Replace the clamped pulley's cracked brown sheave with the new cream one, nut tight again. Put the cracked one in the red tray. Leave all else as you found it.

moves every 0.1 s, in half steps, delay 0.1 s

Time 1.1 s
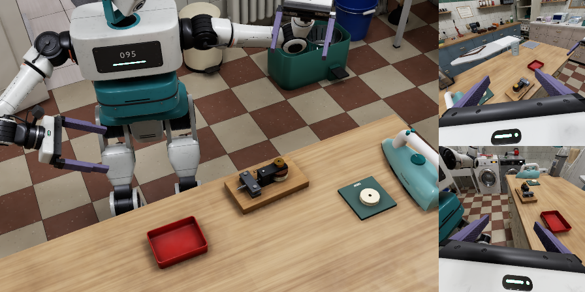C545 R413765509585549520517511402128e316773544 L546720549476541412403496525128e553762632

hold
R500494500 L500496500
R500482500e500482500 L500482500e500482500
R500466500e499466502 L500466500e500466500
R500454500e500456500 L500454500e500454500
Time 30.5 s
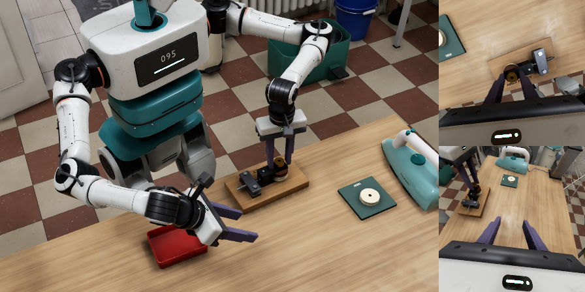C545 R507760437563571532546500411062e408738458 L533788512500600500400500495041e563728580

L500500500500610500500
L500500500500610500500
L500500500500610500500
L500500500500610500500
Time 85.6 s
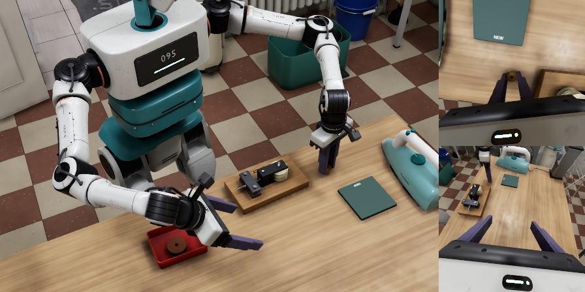C545 R507760437562571533546500411110e408736458 L570803521500600500425500433027e567732596

L494406499500488500500
L483408497500484500500
L466422491502480501500
L440444483502476501500
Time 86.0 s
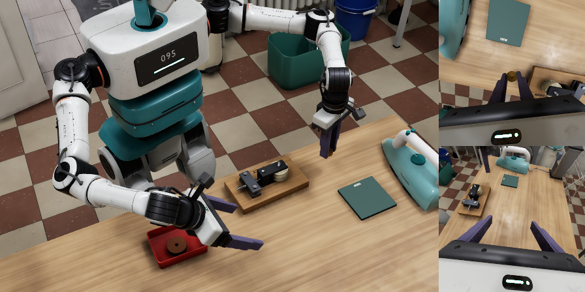C545 R507760437562571533546500411110e408736458 L568785521500600499432500427027e568727596

L417468479500476500500
L409486477500476500500
L407496476502476501500
L407500476501476503500e486494452
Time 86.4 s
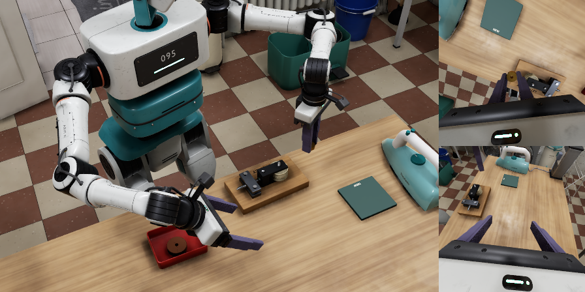C545 R507760437562571533546500411110e408736458 L552777517501600500446500416027e566724589

R500500500 L417506479499478502500
L441518486500484500500
L466530491500492500500
L486530496499496502500
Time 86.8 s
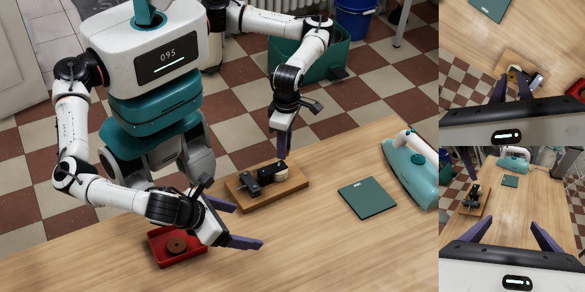C545 R507760437562571533546500411110e408736458 L534780512501600500461501408027e563725579

L496522500
L500512500
hold
hold
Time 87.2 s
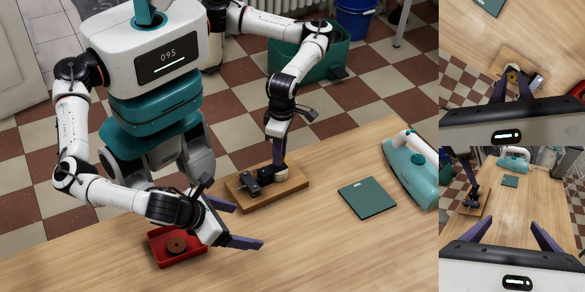C545 R507760437562571533546500411110e408736458 L533784511500600500462500408027e563727579

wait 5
L500500500
L499502502
L499506502
L500510500
L500510500
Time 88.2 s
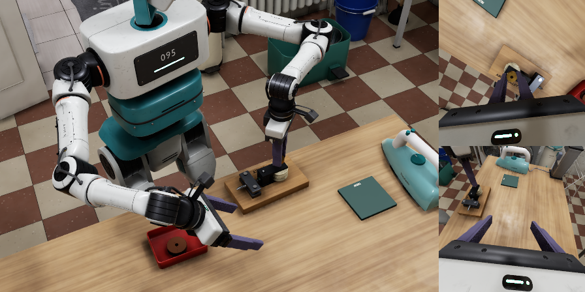C545 R507760437562571533546500411110e408736458 L533785512500600500462500408027e563727580

L500510500
L500510500
L500508500
hold
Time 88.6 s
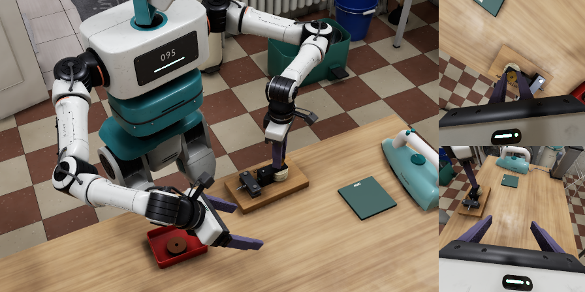C545 R507760437563571533546500411110e408736458 L533786512500600500462500408027e563728580

hold
L500504500500546500500
L500506500500592500500
L500506500500608500500
L500506500500608500500
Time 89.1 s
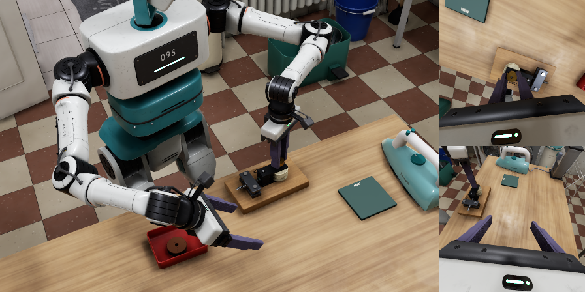C545 R507760437563571533546500411110e408736458 L533786512500600500426500433027e563728580

L500506500500608500500
L498506499500610500500
L498506499500610500500
L498506499500610500500
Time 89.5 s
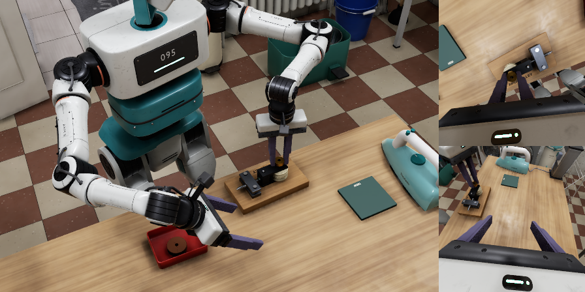C545 R507760437562571533546500411110e408736458 L533786512500600500400500508027e563727580

L498506499500610500500
L498506499500610500500
L498506499500610500500
L498506499500610500500
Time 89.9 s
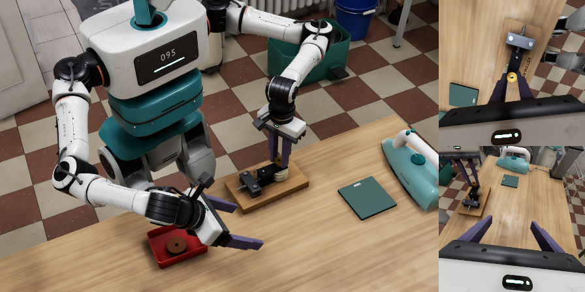C545 R507760437562571533546500411110e408736458 L533786512500600500430500572027e563727580

L498506499500610500500
L498506499500610500500
L498506499500610500500
L498506499500610500500
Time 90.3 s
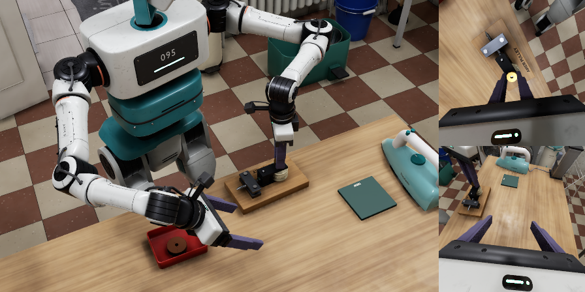C545 R507760437563571533546500411110e408736458 L533787511500600500505500600027e563727580

L497506501500610500500
L497506501500610500500
L497508501500610500500
L497508501500610500500
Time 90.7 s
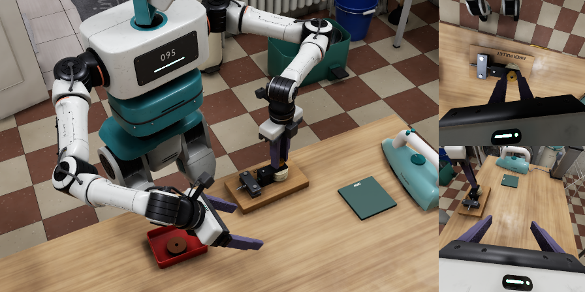C545 R507760437562571533546500411110e408736458 L533787511500600500583500556027e563726580

L499508502500610500500e499494497
L499508502500602500514
L499508502500564500500
hold
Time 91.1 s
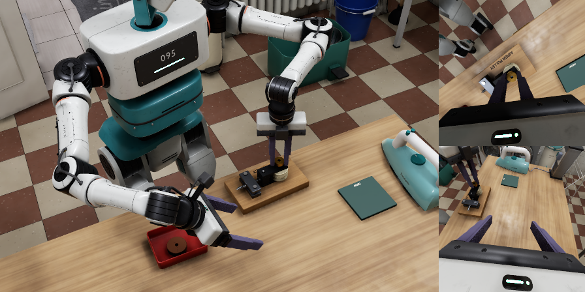C545 R507760437563571533546500411110e408736458 L533787511500600500599500484027e564725580

hold
hold
hold
hold
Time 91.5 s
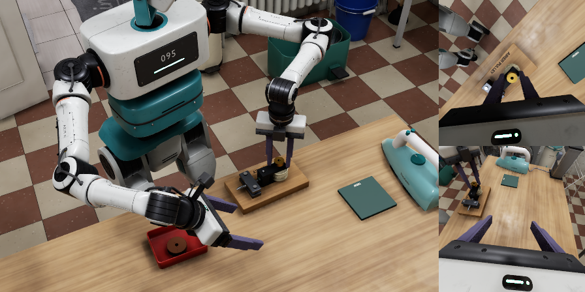C545 R507760437562571533546500411110e408736458 L533788512500600500598500480041e564726580

hold
L501500498500454500500
L500500500500408500500
L500500500500392500500
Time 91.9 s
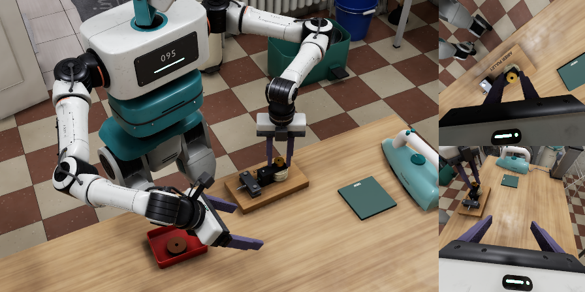C545 R507760437562571533546500411110e408736458 L533788512500600500599500514041e564726580

L500498500500390500500
L500500500500390500500
L500500500500390500500
L500500500500390500500
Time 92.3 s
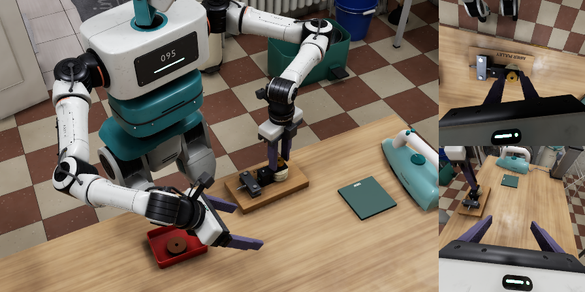C545 R507760437562571533546500411110e408736458 L533788511500600500564500576041e564727580

L500500500500390500500e500498500
L500500500499392502500
L500500500499392502500
L499502502500390500500
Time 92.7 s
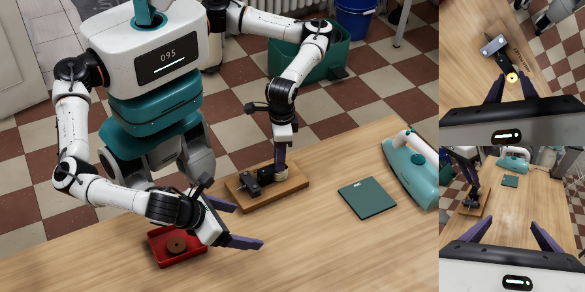C545 R507760437562571533546500411110e408736458 L533787511500600500477500597041e563727580

L500500500500390500500
L498498499500390500500
L500500500500390500500
L500500500500390500500e499496497
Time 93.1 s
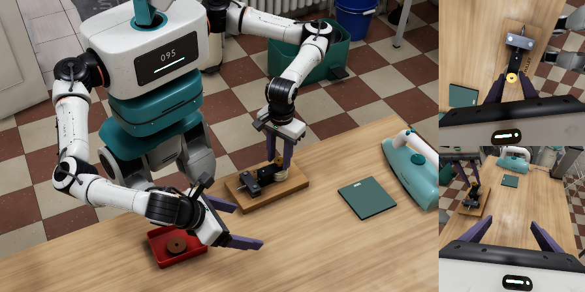C545 R507760437562571533546500411110e408736458 L533787511500600500412500548041e563728580

L500500500500390500500
L500500500500390500500
L500500500500390500500
L500500500500390500500
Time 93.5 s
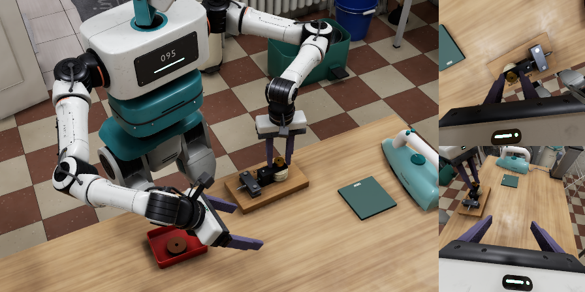C545 R507760437563571533546500411110e408736458 L533787512500600500406500466041e563728580

L500500500500390500500
L500500500500390500500
L500500500500392500500
L500500500500392500500
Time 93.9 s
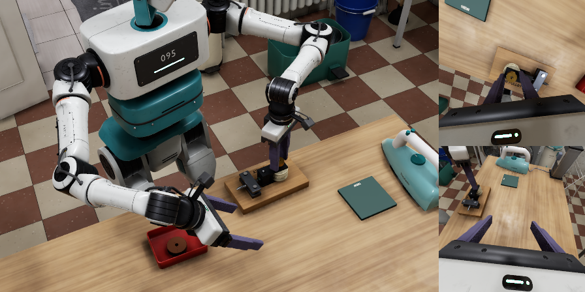C545 R507760437562571533546500411110e408736458 L533787511500600500461500408041e563729580

L500500500501390498500
L500500500501390498500e499498497
L500500500500398500500
L500498500500436500500
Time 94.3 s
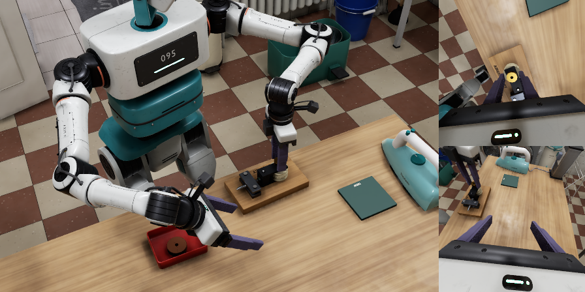C545 R507760437562571533546500411110e408736458 L533787511500600500540500409041e563729580

L500500500500478500500
hold
L500500500500500500460
hold
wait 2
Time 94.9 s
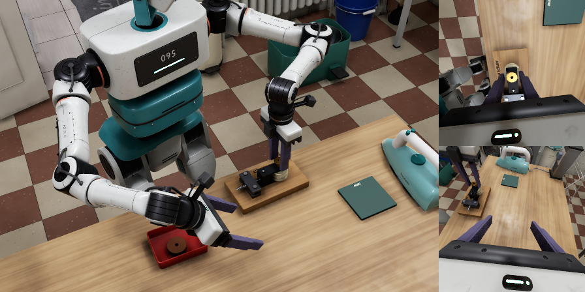C545 R507760437562571533546500411110e408736458 L533787511500600500550500413040e563730579

hold
hold
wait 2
L500500500500546500500
L500500500500594500500
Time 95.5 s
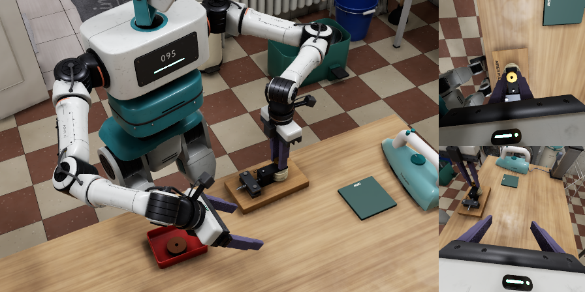C545 R507760437562571533546500411110e408736458 L533787511500600500550500413027e563730579

L500500500500610500500
L500500500500610500500
L500500500500608500500
L500500500500610500500
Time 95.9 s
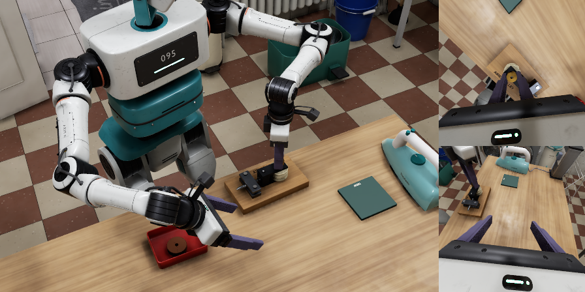C545 R507760437562571533546500411110e408736458 L533787512500600500466500406027e563729580

L500500500500610500500
L501500498500610500500
L501500498500610500500
L501500498500610500500e499492497
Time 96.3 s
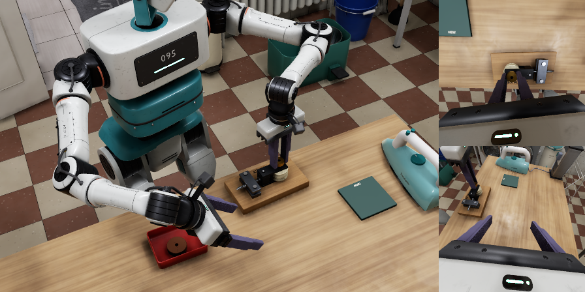C545 R507760437562571533546500411110e408736458 L533787512500600500407500463027e563729580

L499500497500610500500
L498500499500610500500
L498500499500610500500
L498500499500610500500
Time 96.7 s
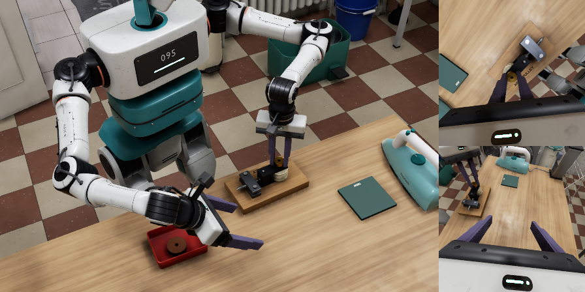C545 R507760437562571533546500411110e408736458 L533787512500600500410500544027e563727580

L498500499500610500500
L498500499500610500500
L498500499500610500500
L498500499500610500500
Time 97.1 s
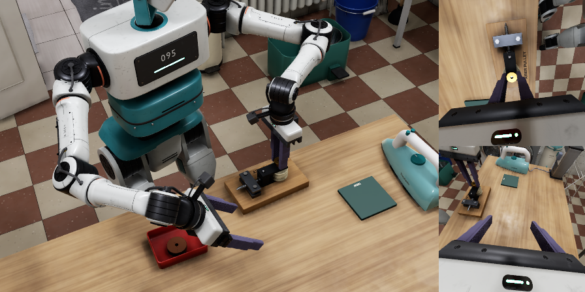C545 R507760437562571533546500411110e408736458 L533787512500600500472500596027e563727580

L498500499500610500500
L498500499500610500500
L497500501500610500500
L497500501500610500500e502492504
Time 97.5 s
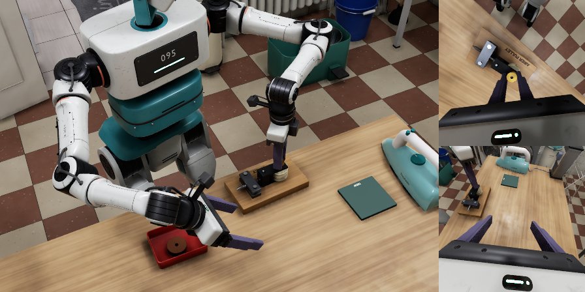C545 R507760437562571533546500411110e408736458 L533787511500600500552500585027e563727580

L497500501500610500500
L497500501500610500500
L497500501500610500500
L499500502500604500514
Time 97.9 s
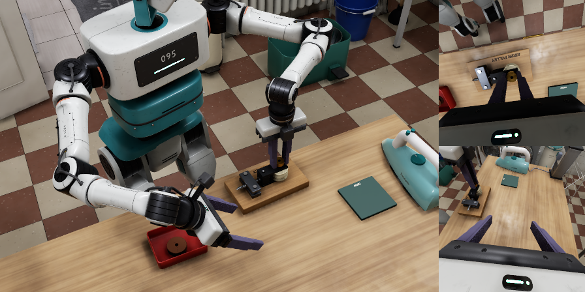C545 R507760437562571533546500411110e408736458 L533787511500600500598500519027e563726580

L499500502500564500500
L499500502500522500500
hold
hold
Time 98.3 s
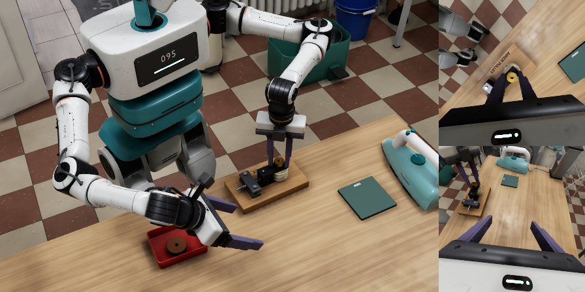C545 R507760437563571533546500411110e408736458 L533787512500600500598500479041e564726580

hold
L501500498500452500500
L500500500500406500500
L500500500500392500500
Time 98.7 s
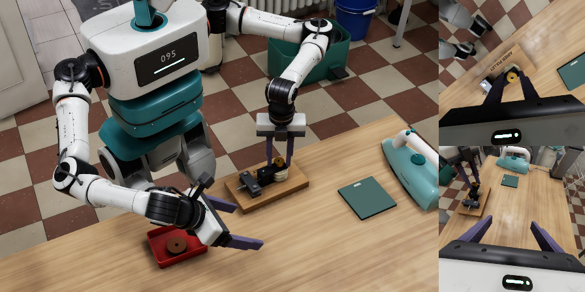C545 R507760437562571533546500411110e408736458 L533787511500600500599500514041e563726580

L500500500500392500500
L500500500500390500500e500498500
L500500500500390500500
L502500501500390500500
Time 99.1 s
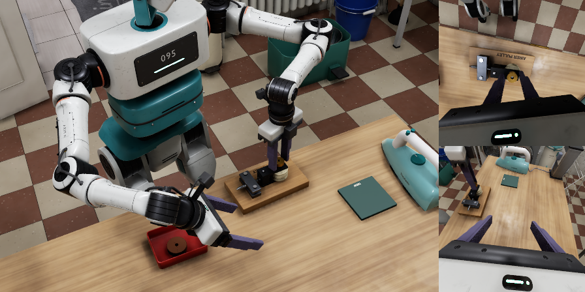C545 R507760437562571533546500411110e408736458 L533787511500600500556500583041e563726580

L500502500500390500500
L500500500500390500500
L500500500500390500500
L500500500500390500500
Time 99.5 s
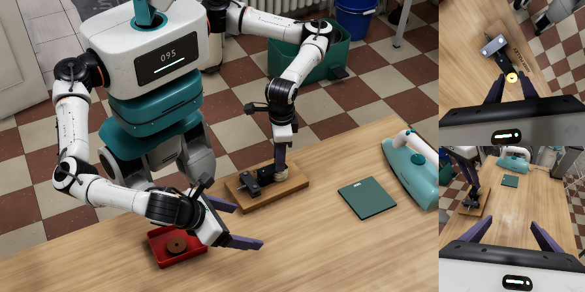C545 R507760437562571533546500411110e408736458 L533788511500600500476500597041e563727580

L500500500500390500500e502496504
L500498500498390499500
L500498500500390500500
L500500500500392500500
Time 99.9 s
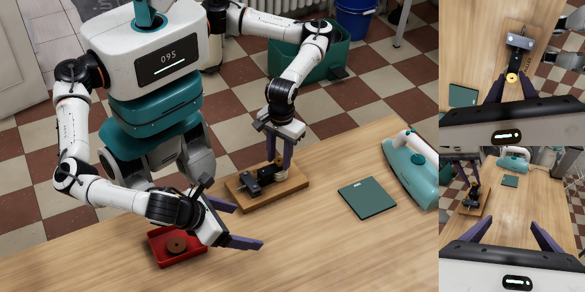C545 R507760437563571533546500411110e408737458 L533787511500600500417500556041e563727580

L500500500500392500500
L500500500500390500500
L500500500500390500500
L500500500500390500500
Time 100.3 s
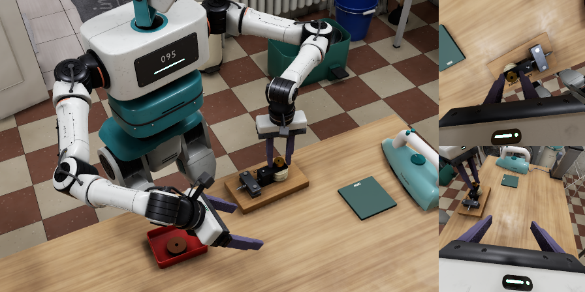C545 R507760437563571533546500411110e408737458 L533787512500600500406500467041e563728580

L500500500500390500500
L500500500500390500500
L500500500500390500500
L500500500501390498500
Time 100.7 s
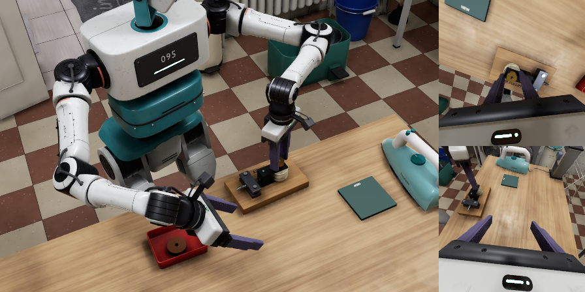C545 R507760437562571533546500411110e408737458 L533787511500600500452500412041e563729580

L500500500501390498500
L500500500500390500500
L500500500500398500500
L500500500500438500500e500494500
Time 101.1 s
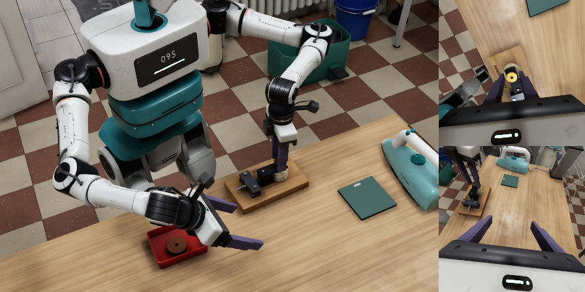C545 R507760437562571533546500411110e408737458 L533787512500600500541500409041e563730580

L498500499500478500500
hold
L500500500500500500460
hold
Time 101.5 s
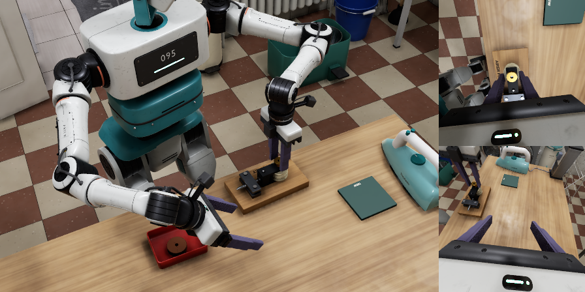C545 R507760437562571533546500411110e408736458 L533787511500600500550500413041e563729579

hold
hold
hold
hold
hold
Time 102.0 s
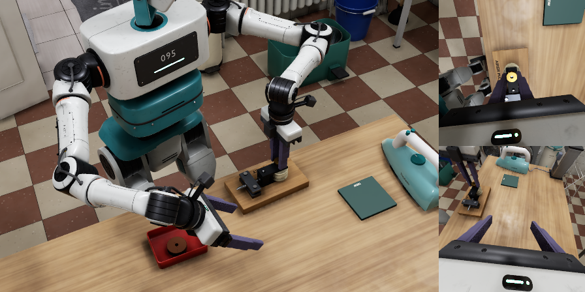C545 R507760437562571533546500411110e408736458 L533787511500600500550500413027e563729580

hold
L500502500500548500500
L500502500500594500500
L500502500500608500500
L500502500500608500500
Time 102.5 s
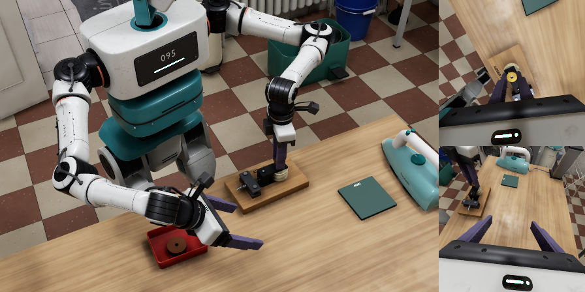C545 R507760437563571533546500411110e408736458 L533787512500600500496500400027e563729580

L500502500500610500500
L501502498500610500500
L501502498500610500500
L501502498500610500500
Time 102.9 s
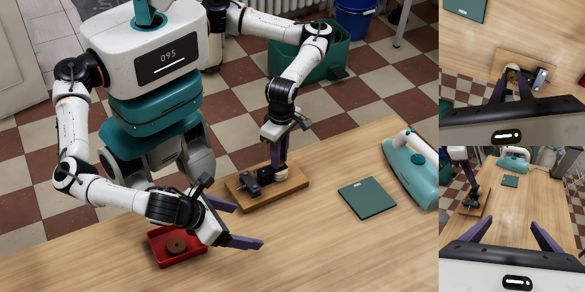C545 R507760437563571533546500411110e408736458 L533787512500600500424500436027e563728580

L501502498500610500500
L499502497500610500500
L499502497500610500500
L499502497500610500500
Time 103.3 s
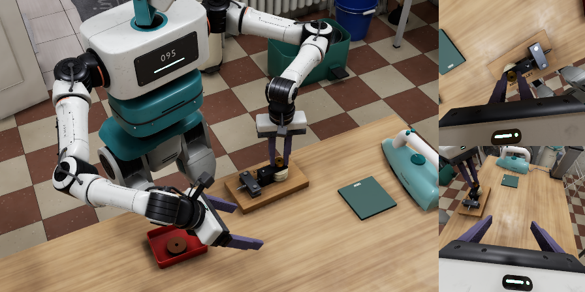C545 R507760437562571533546500411110e408736458 L533787512500600500401500514027e563728580

L499502497500610500500
L498502499500610500500
L498502499500610500500
L498502499500610500500e499490497
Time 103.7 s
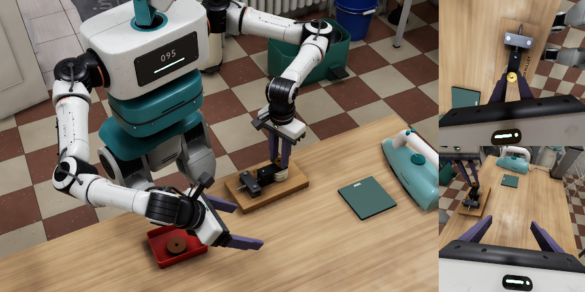C545 R507760437562571533546500411110e408736458 L533787512500600500444500583027e563728580

L497502498500610500500
L497502498500610500500
L498502499500610500500
L497502501500612500500
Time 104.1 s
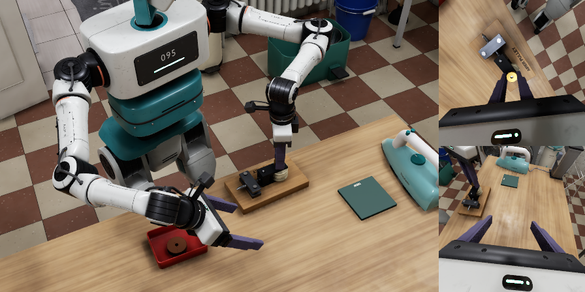C545 R507760437562571533546500411110e408736458 L533787511500600500513500599027e564726580

L497502501500612500500
L497502501500610500500
L497502501500610500500
L497502501500610500500
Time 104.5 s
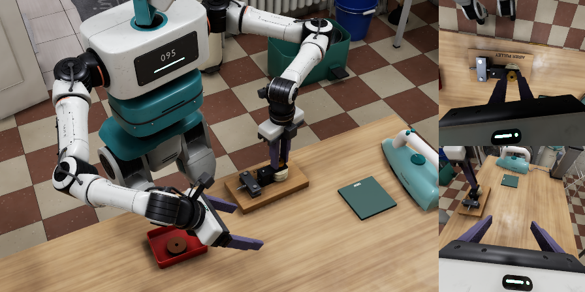C545 R507760437562571533546500411110e408736458 L533787511500600500588500548027e564726580

L497502501500610500500
L499502502500602500514
L499502502500564500500
hold
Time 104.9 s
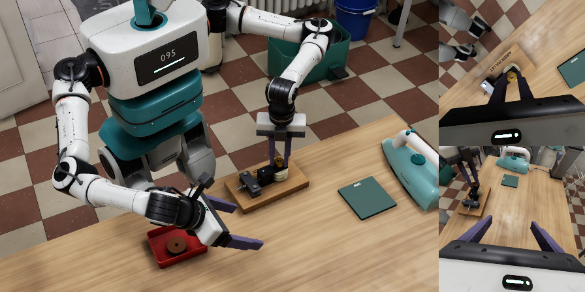C545 R507760437563571533546500411110e408736458 L533787511500600500598500481027e564726580

hold
L500500500500500500500
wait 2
L501498498500452500500
L501498498500406500500
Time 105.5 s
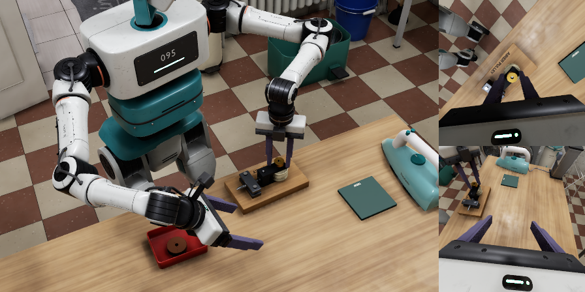C545 R507760437562571533546500411110e408736458 L533788512500600500599500484041e563726580

L500500500500392500500
L499502502500392500500e500498500
L499500502500390500500
L500500500500390500500
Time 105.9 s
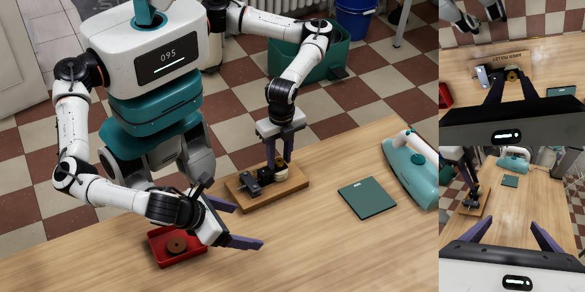C545 R507760437562571533546500411110e408736458 L533788512500600500579500561041e563726580

L500500500500390500500
L500500500500390500500
L500500500500390500500
L500500500500390500500
